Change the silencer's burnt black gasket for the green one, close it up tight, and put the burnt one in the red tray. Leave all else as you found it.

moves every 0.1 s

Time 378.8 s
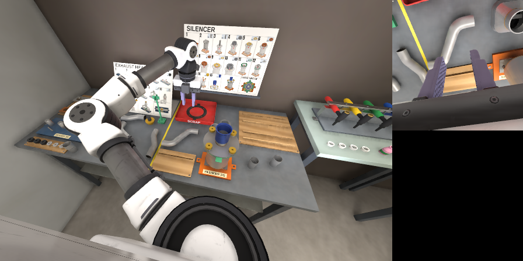C549 R499601379500600500598500481035e446561308 E511549

done
